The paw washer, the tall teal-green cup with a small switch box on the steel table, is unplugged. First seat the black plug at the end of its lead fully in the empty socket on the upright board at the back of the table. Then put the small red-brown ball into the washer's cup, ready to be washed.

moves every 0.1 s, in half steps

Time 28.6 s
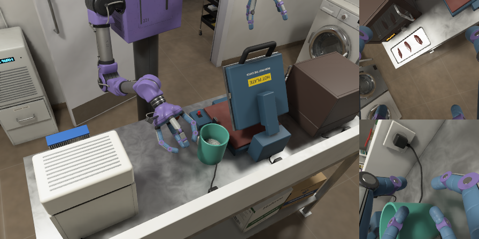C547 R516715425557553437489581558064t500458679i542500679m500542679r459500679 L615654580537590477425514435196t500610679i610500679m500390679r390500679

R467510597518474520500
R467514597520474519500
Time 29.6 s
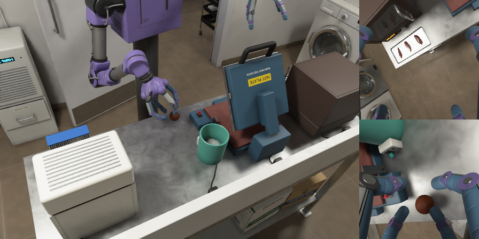C547 R500724479553583482441551563064t500458679i542500679m500542679r459500679 L615655580537590477425514435196t500610679i610500679m500390679r390500679

R485520576512478513500
R495524554509484510500
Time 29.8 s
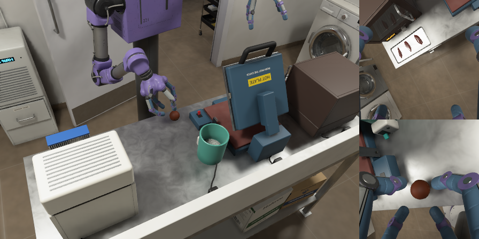C547 R498726487551585489435547560064t500458679i542500679m500542679r459500679 L615655580537590477425514435196t500610679i610500679m500390679r390500679

R501518529507490505500
R500508511
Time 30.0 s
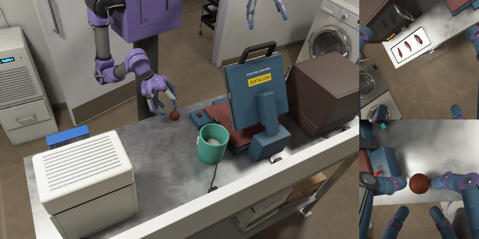C547 R498728489550586491432545558064t500458679i542500679m500542679r459500679 L615655580537590477425514435196t500610679i610500679m500390679r390500679

hold
hold
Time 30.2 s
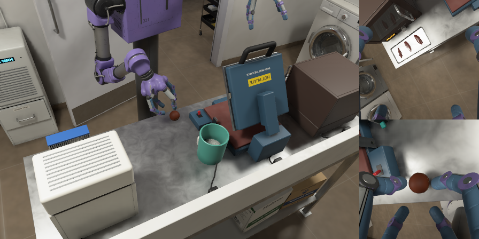C547 R498728489550586492432545559064t500458679i542500679m500542679r459500679 L615655580537590477425514435196t500610679i610500679m500390679r390500679

R511518500t500501500r501500500
R522538500t500505498i495500498m500495498r506500498
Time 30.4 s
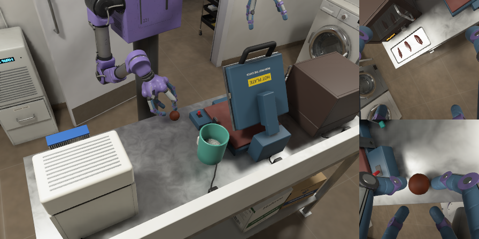C547 R500731489550586492432544559063t500459679i541500679m500542679r459500679 L615654580537590477425514435196t500610679i610500679m500390679r390500679

R526546500t500502500i498500500m500498500r501500500
R523542496499500502500t500505498i494500498m500494498r506500498
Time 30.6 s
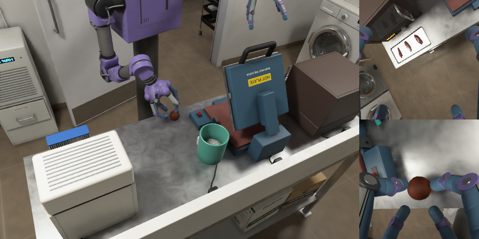C547 R503735489550587492432544559059t500461679i539500678m500539678r462500678 L615655580537590477425514435196t500610679i610500679m500390679r390500679

R519534497t500508497i489500496m500489496r511500496
R515524500t500499501i501500501m500501501r498500501
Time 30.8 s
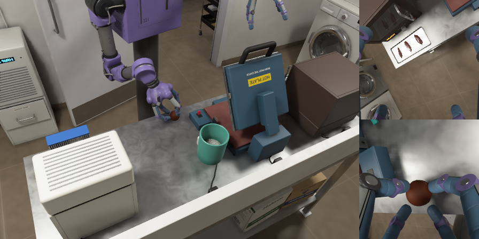C547 R505739489549587493432544559047t500466676i533500676m500533676r468500676 L615655580537590477425514435196t500610679i610500679m500390679r390500679

R507512499
Ri507500503
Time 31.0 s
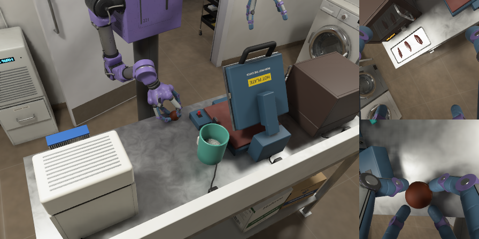C547 R505740489549587492432544559057t500462679i538500678m500538678r462500679 L615655580537590477425514435196t500610679i610500679m500390679r390500679

Rt500498500
Rt500507500i495500500m500495500r506500500
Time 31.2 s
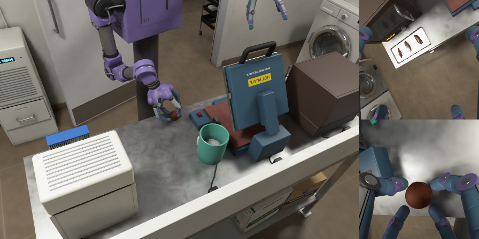C547 R505740488549587492432544559059t500461679i539500679m500539679r461500679 L615655580537590477425514435196t500610679i610500679m500390679r390500679

Rt500513500i488500500m500489500r512500500
Rt500512500i488500500m500488500r513500500
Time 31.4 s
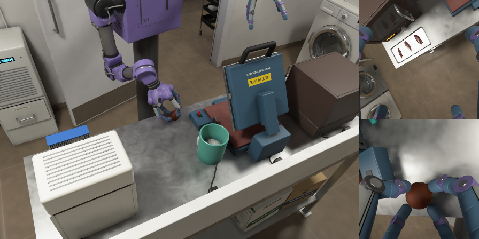C547 R505740488549587492432544559045t500468680i533500679m500533679r467500680 L615655580537590477425514435196t500610679i610500679m500390679r390500679

Rt500501499i499500499m500499499r501500499
Rt500504496i495500496m500495496r506499495
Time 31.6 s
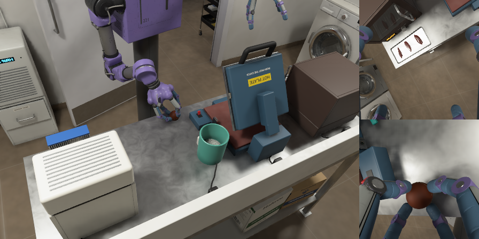C547 R505740488549587492432544559046t500468680i533500679m500533679r467500680 L615655580537590477425514435196t500610679i610500679m500390679r390500679

Rt500509494i488499493m500488493r513499492
Rt500512494i484499492m500484492r516499492
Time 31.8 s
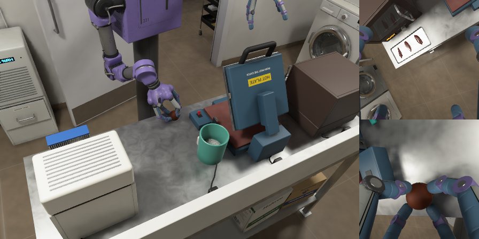C547 R505740488549587492432544559043t500469678i532500678m500532678r469500678 L615655580537590477425514435196t500610679i610500679m500390679r390500679

Rm500485493
hold
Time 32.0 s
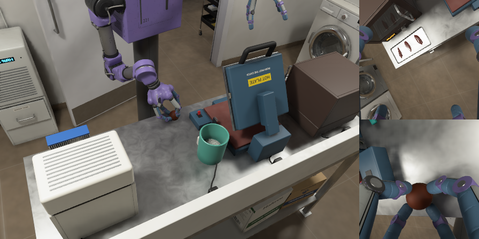C547 R505740488549587492432544559042t500470678i531500677m500531677r469500677 L615655580537590477425514435196t500610679i610500679m500390679r390500679

Ri486500494m500486494
hold
R500496500
R501478496
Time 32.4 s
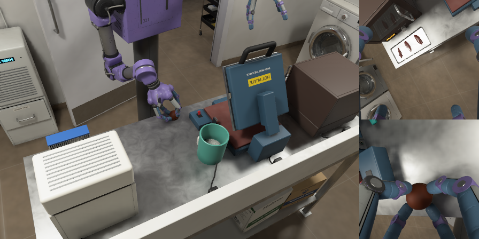C547 R505740488549587492432544559042t500470678i531500677m500531677r469500677 L615655580537590477425514435196t500610679i610500679m500390679r390500679

R507456488499500497500
R523438470497498497500
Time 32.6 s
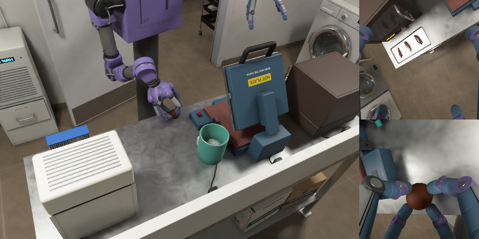C547 R506735487550586492432545558042t500470678i531500677m500531677r469500677 L615655580537590477425514435196t500610679i610500679m500390679r390500679

R538430455494496498500
R548430444494496500500
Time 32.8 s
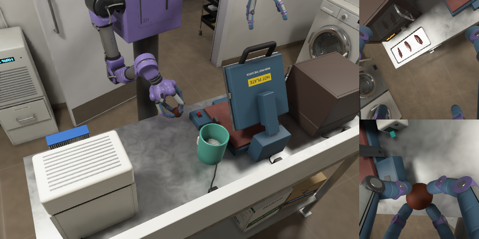C547 R510728483551586491432546557042t500470678i531500677m500531677r469500677 L615655580537590477425514435196t500610679i610500679m500390679r390500679

R552432441494496500500
R553434439494496500500
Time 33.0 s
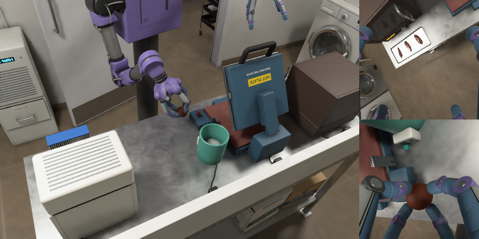C547 R515720476551586490431547555042t500470678i531500677m500531677r469500677 L615654580537590477425514435196t500610679i610500679m500390679r390500679

R553436439493496501500
R555438438492496503500
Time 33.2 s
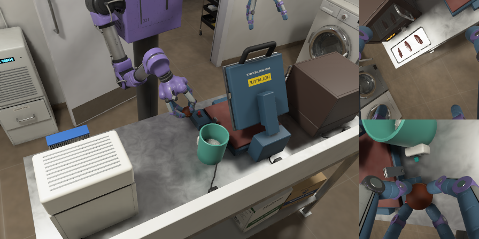C547 R521714469550586489430548552042t500470678i531500677m500531677r469500677 L615655580537590477425514435196t500610679i610500679m500390679r390500679

R556440436493496506500
R557444433494494509500
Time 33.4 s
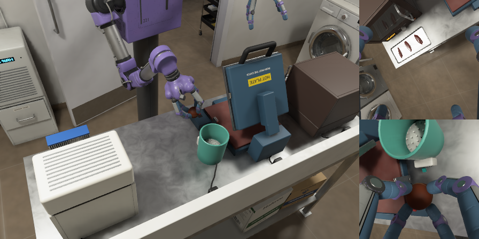C547 R527707462548587488428547550042t500470678i531500677m500531677r469500677 L615655580537590477425514435196t500610679i610500679m500390679r390500679

R560450431495494513500
R563460430496494520500i486498494
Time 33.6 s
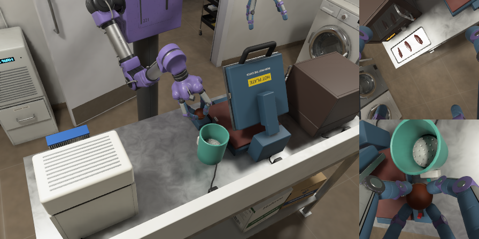C547 R533702455544589488424544547042t500470678i531500677m500531677r469500677 L615654580537590477425514435196t500610679i610500679m500390679r390500679

R562470432498494525500
R555482438501492529500
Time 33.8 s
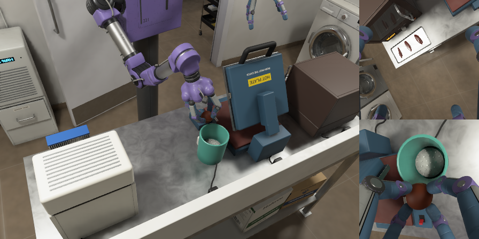C547 R540699447536593490419537545042t500470678i531500677m500531677r469500677 L615655580537590477425514435196t500610679i610500679m500390679r390500679

R547494448502492531500
R538504459502490533500
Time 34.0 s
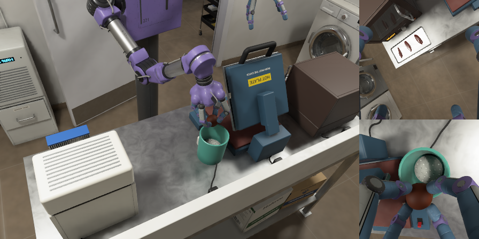C547 R544698441525597493414526543042t500470678i531500677m500531677r469500677 L615654580537590477425514435196t500610679i610500679m500390679r390500679

R527512470501490530500
R518518477501492524500
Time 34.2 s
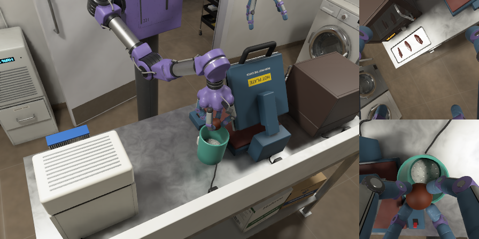C547 R547699438513599495409514540042t500470678i531500677m500531677r469500677 L615655580537590477425514435196t500610679i610500679m500390679r390500679

R513520484500494517500
R506514490499498508500
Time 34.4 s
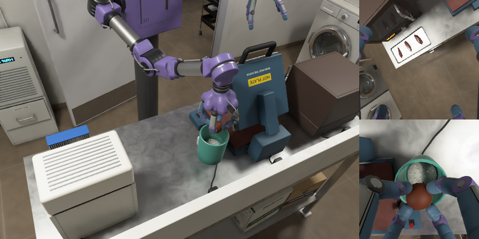C547 R548701436506600496408507538042t500470678i531500677m500531677r469500677 L615655580537590477425514435196t500610679i610500679m500390679r390500679

R501508496
hold
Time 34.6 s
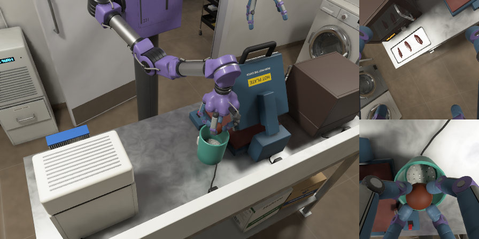C547 R549701435505600495408506538042t500470678i531500677m500531677r469500677 L615655580537590477425514435196t500610679i610500679m500390679r390500679

hold
R500518500
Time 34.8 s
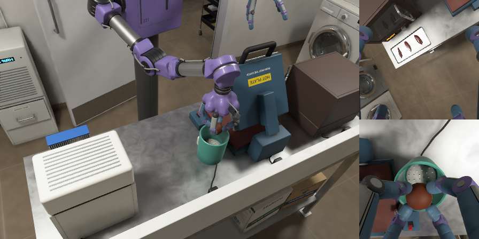C547 R549702435505600495408507538042t500470678i531500677m500531677r469500677 L615655580537590477425514435196t500610679i610500679m500390679r390500679

R499536502
R499546502
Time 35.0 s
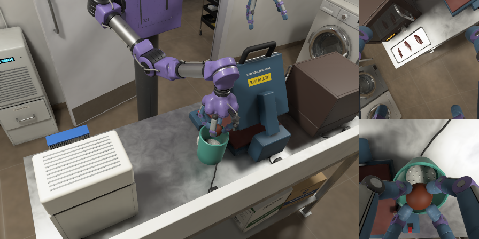C547 R549705435505600495408507538042t500470678i531500677m500531677r469500677 L615655580537590477425514435196t500610679i610500679m500390679r390500679

R500544500
R498536499
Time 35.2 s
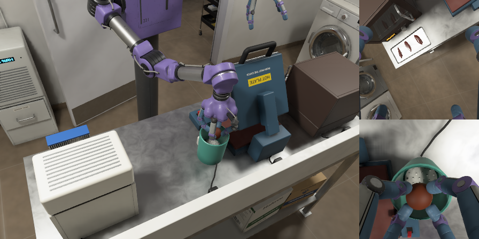C547 R549710435505600495408507538042t500470678i531500677m500531677r469500677 L615655580537590477425514435196t500610679i610500679m500390679r390500679

R498528499t500508497i490499496m500490496r510499496
Rt500503499i496500499m500497499r504500499
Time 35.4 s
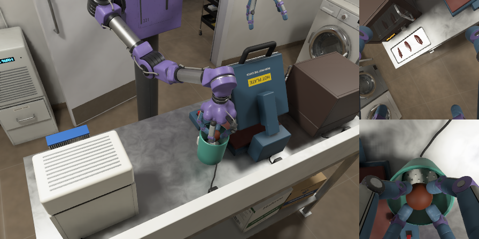C547 R548713435505600495408507538042t500470678i531500678m500531677r469500678 L615655580537590477425514435196t500610679i610500679m500390679r390500679

R500504500t500499500i501500500m500501500r499500500
Rt500499500i501500500m500501500r499500500
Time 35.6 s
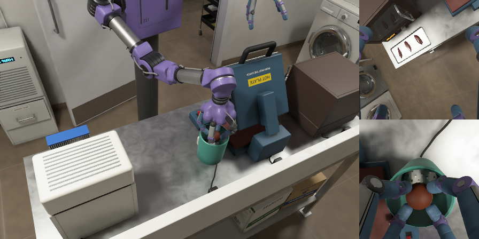C547 R548714435505600495408507538044t500469678i532500678m500532678r468500678 L615655580537590477425514435196t500610679i610500679m500390679r390500679

hold
hold
Rt500500499
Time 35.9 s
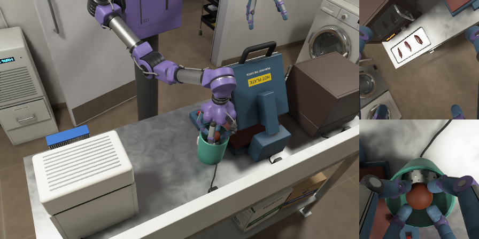C547 R548714435505600495408507538046t500467679i533500678m500533678r467500678 L615655580537590477425514435196t500610679i610500679m500390679r390500679

Ri499500499
Rt500501499m500499499r501500499
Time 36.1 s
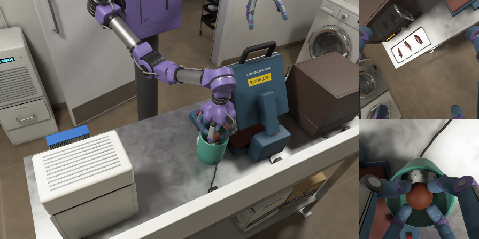C547 R548714435505600495408507538046t500467678i533500678m500533678r467500678 L615655580537590477425514435196t500610679i610500679m500390679r390500679

Rt500500499
Rt500498500i501500500m500500501r499500500
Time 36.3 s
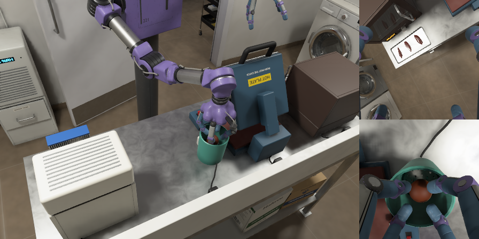C547 R548714435505600495408507538045t500468677i532500677m500532677r468500677 L615655580537590477425514435196t500610679i610500679m500390679r390500679

Rt500498501i502500501m500502501r498500501
Rt500498501i502500501m500502501r497500501
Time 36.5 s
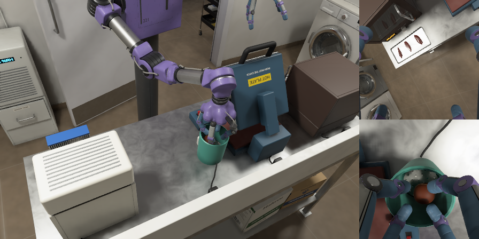C547 R548714435505600495408507538047t500466678i533500678m500533678r467500678 L615655580537590477425514435196t500610679i610500679m500390679r390500679

Rt500499501i502500501
hold
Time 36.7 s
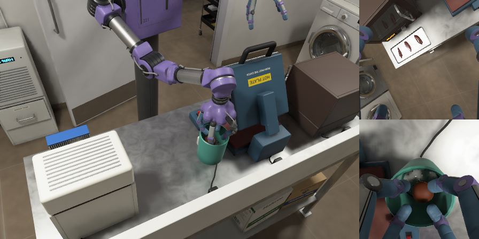C547 R548714435505600495408507538049t500465678i534500678m500534678r466500678 L615655580537590477425514435196t500610679i610500679m500390679r390500679

R500494500
R500474500
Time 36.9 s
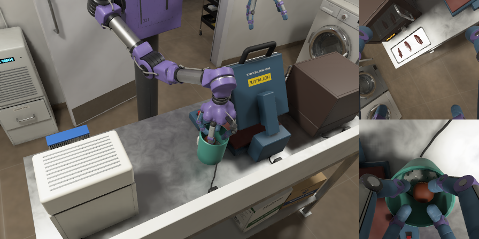C547 R548713435505600495408507538049t500465679i535500678m500534678r465500678 L615655580537590477425514435196t500610679i610500679m500390679r390500679

R497454503497500497500t500491500i509500500m500510500r491500500
R485446511491500485500t500490500i510500500r490500500
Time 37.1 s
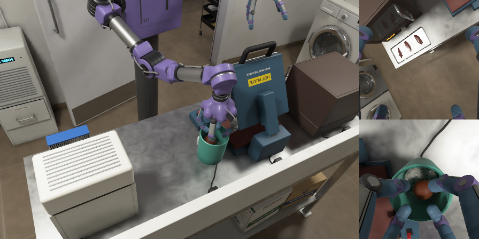C547 R548709436507600494408508538054t500463679i536500679m500536678r463500678 L615655580537590477425514435196t500610679i610500679m500390679r390500679

R471450518487500478500
R457464526486500477500
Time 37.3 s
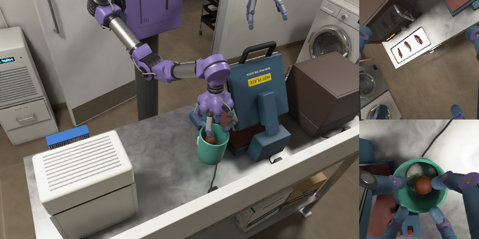C547 R546703437515598489409518537067t500456679i543500678m500543678r457500678 L615655580537590477425514435196t500610679i610500679m500390679r390500679

R449478529486500477500
R443486535486500477500
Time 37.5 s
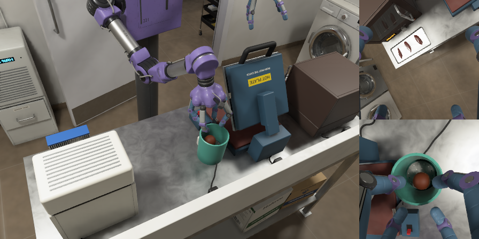C547 R541700440524596483411528536069t500455679i544500679m500544678r455500678 L615655580537590477425514435196t500610679i610500679m500390679r390500679

R437486537486500477500
R440488536487500478500
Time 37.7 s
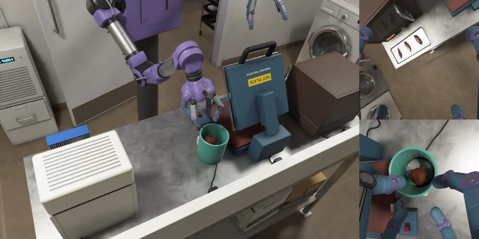C547 R534698444532592477414539534069t500455679i544500679m500544678r455500678 L615655580537590477425514435196t500610679i610500679m500390679r390500679

R454490529490500481500
R468494520494500487500
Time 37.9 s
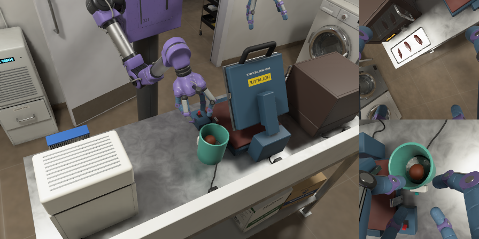C547 R529696448539588473417547532069t500455679i544500679m500544678r455500678 L615654580537590477425514435196t500610679i610500679m500390679r390500679

hold
R497502501500498500500
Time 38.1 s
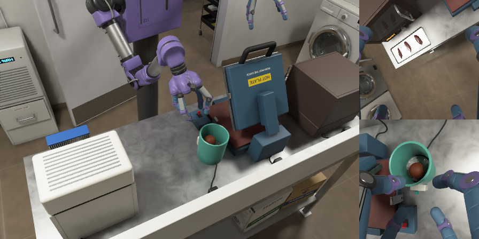C547 R527696449542586472419549531069t500455679i544500679m500544678r455500678 L615654580537590477425514435196t500610679i610500679m500390679r390500679

hold
R500500500
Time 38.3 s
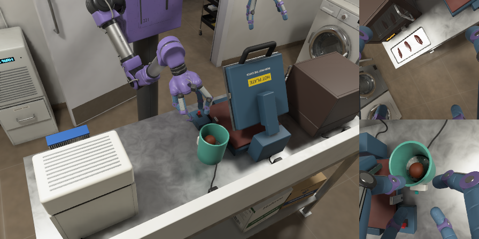C547 R527696449542587472418549530069t500455679i544500679m500544678r455500678 L615655580537590477425514435196t500610679i610500679m500390679r390500679

hold
hold
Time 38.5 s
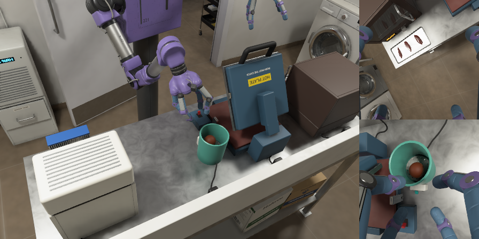C547 R527696449542587472418549531069t500455679i544500679m500544678r455500678 L615655580537590477425514435196t500610679i610500679m500390679r390500679

hold
hold
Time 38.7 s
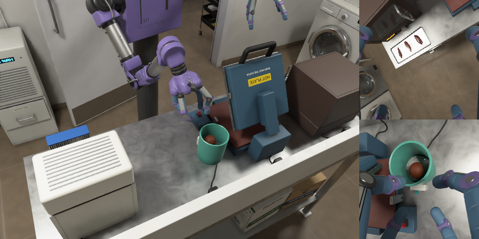C547 R527696449541587472418549531069t500455679i544500679m500544678r455500678 L615655580537590477425514435196t500610679i610500679m500390679r390500679

hold
hold
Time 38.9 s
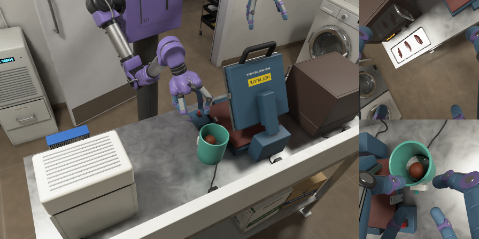C547 R527696449541587472418549531069t500455679i544500679m500544678r455500678 L615655580537590477425514435196t500610679i610500679m500390679r390500679

hold
hold
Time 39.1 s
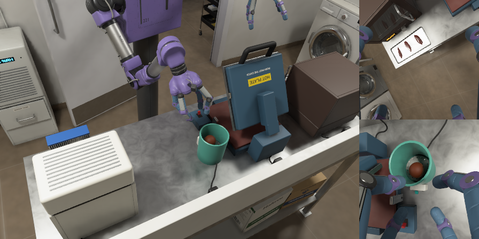C547 R527696449541587472418549531069t500455679i544500679m500544678r455500678 L615655580537590477425514435196t500610679i610500679m500390679r390500679

done
